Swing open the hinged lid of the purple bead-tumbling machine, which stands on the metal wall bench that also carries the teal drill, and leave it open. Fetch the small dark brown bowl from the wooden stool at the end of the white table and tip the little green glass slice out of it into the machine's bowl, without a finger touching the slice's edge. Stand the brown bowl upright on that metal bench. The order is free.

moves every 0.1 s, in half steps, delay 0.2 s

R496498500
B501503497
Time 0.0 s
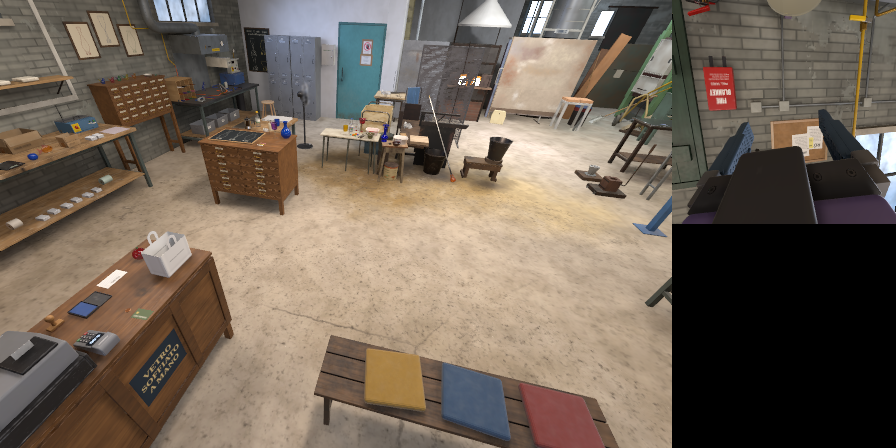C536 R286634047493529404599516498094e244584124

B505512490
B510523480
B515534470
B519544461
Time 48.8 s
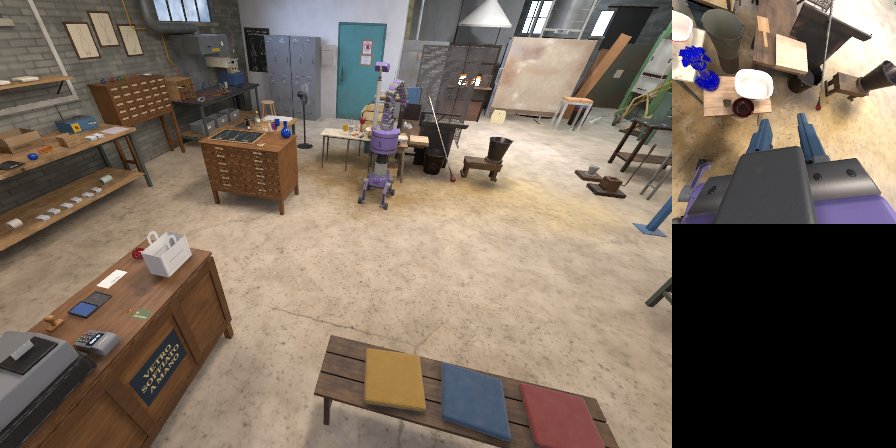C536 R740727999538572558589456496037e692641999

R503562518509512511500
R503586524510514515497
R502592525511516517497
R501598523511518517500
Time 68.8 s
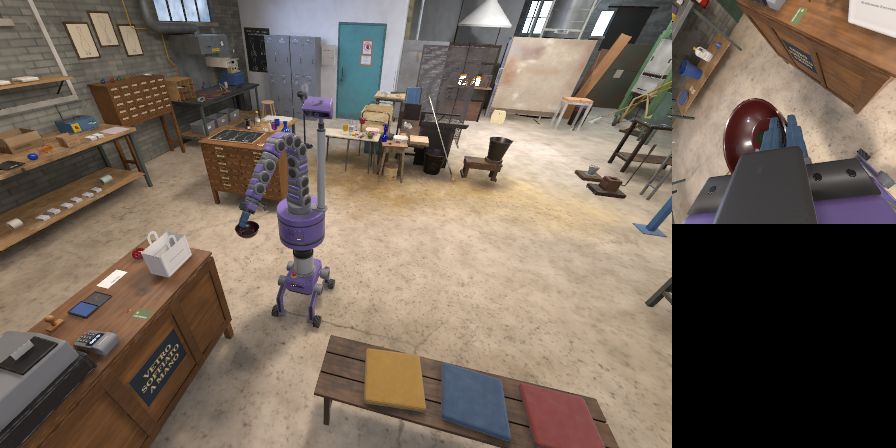C536 R377728548468571437438534570011e419641630

B564496503
B560497503
B557497503
B552497503
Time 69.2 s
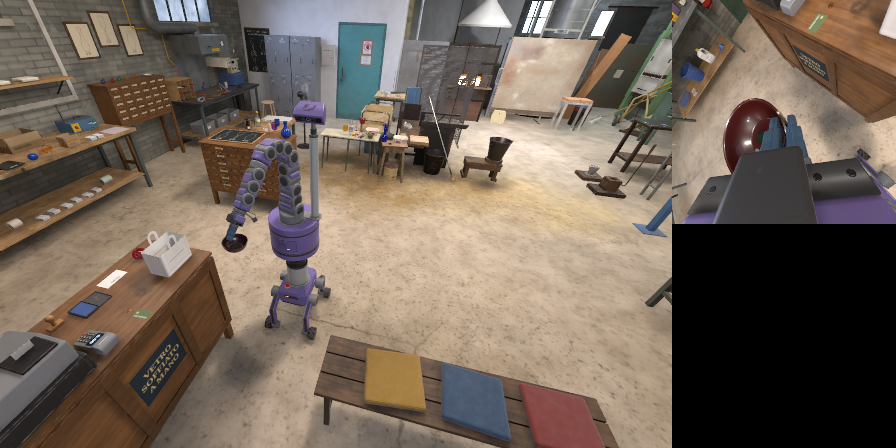C536 R370728520469571437437534570011e410641602

B547497503
B541497502
B535498502
B528498501
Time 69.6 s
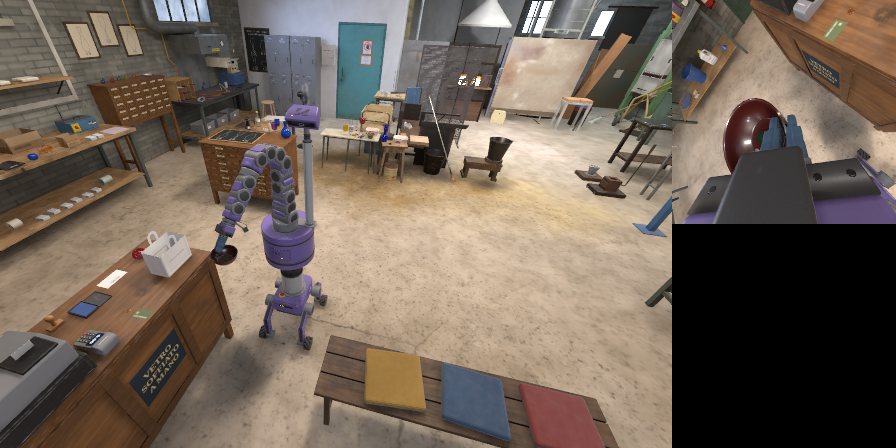C536 R364728498469571437436534569011e404641580

B521499501
B515499501
B508500500
B503500500
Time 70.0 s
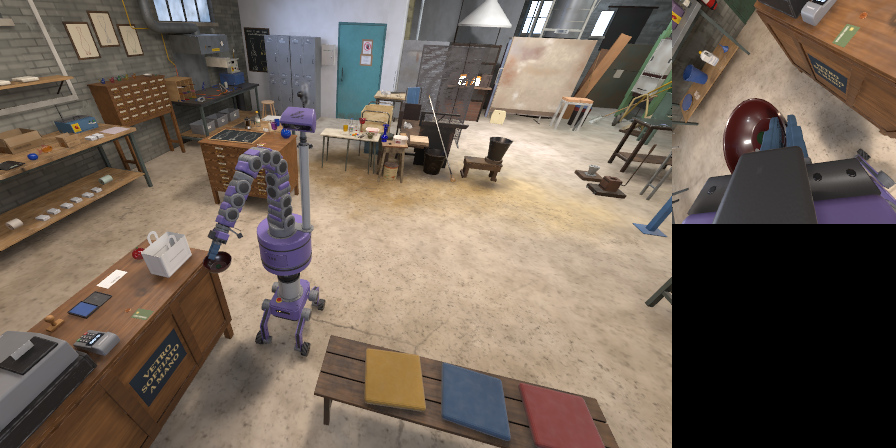C536 R361728487469571436436534569011e400641567

B504500500
B509500500
B514500500
B518500500
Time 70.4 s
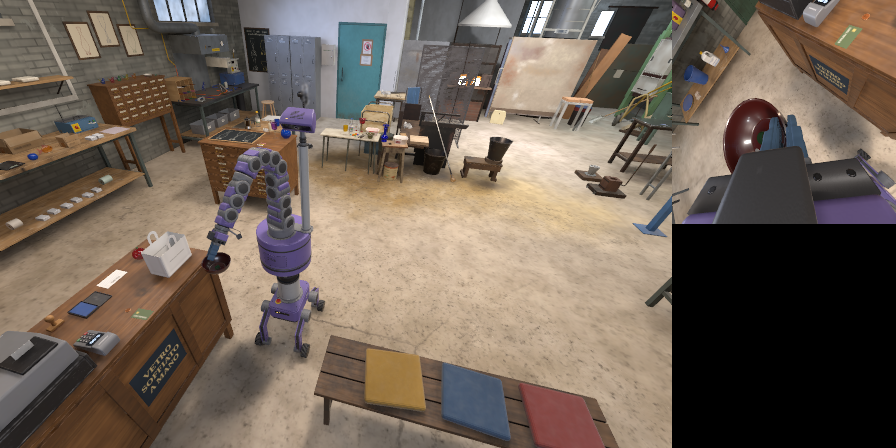C536 R361728485469571436436534569011e399641565

B523500500
B528500500
B533500500
B538501500
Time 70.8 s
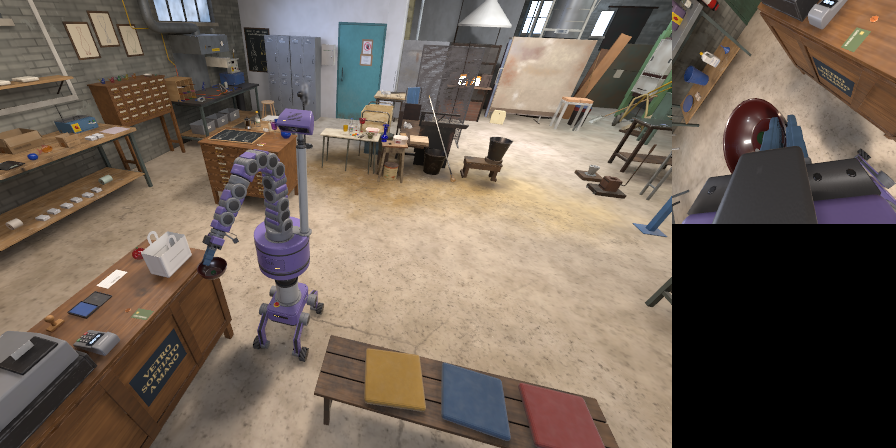C536 R359728477469571436436534569011e397641557

B541501500
B545500499
B550500499
B553500500
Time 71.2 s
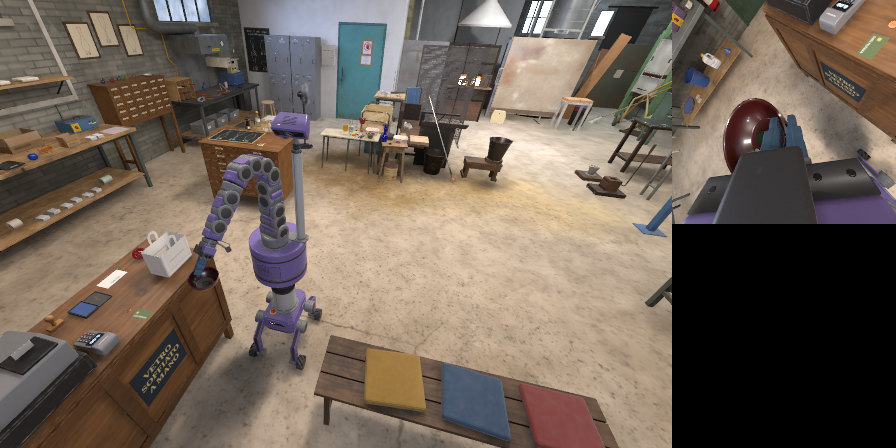C536 R355728460469571436436534569011e394641541

B556501500
B559501500
B562501500
B565501500
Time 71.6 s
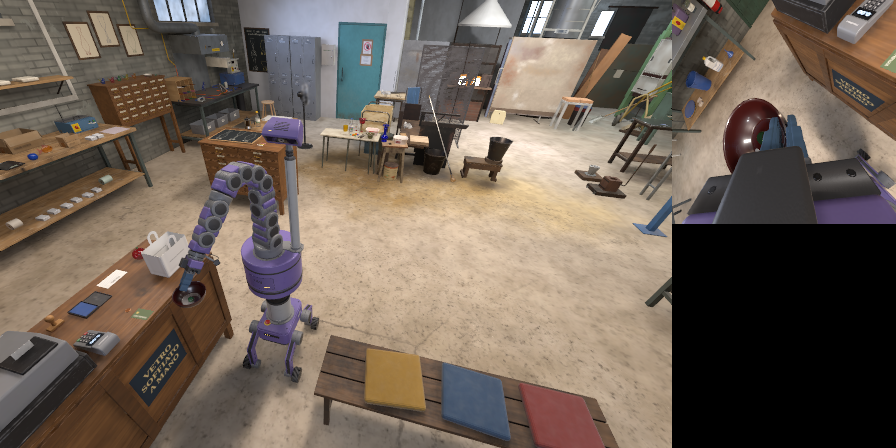C536 R349728438469571436436534569011e388641519

B568501499
B570500499
B571500500
B573501500
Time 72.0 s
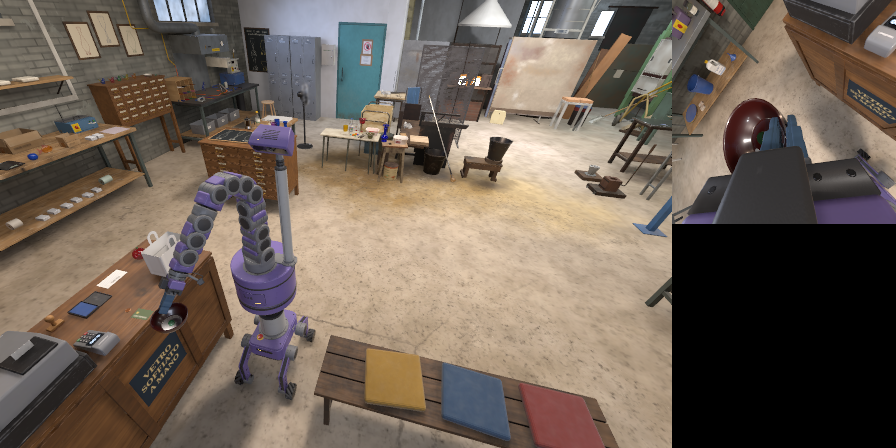C536 R343728409469571437436534569011e382641492

B573501499
B574501499
B575500500
B575500500
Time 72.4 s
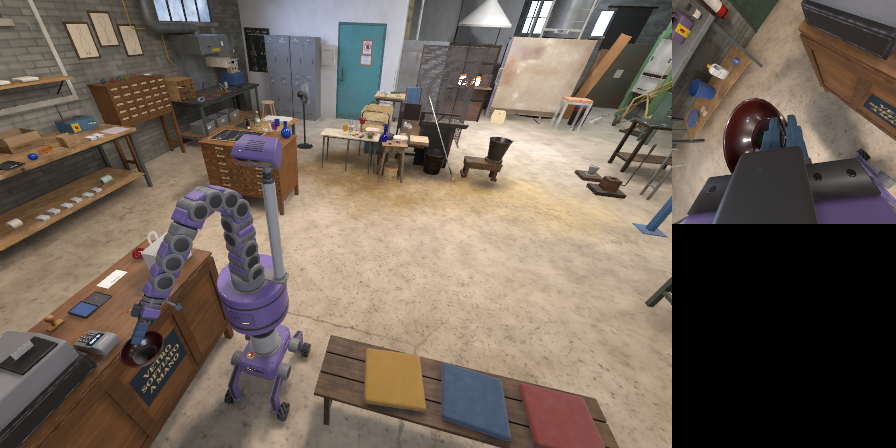C536 R335728379469571437436534569011e375641461

B575501500
B575501499
B574501499
B573501500
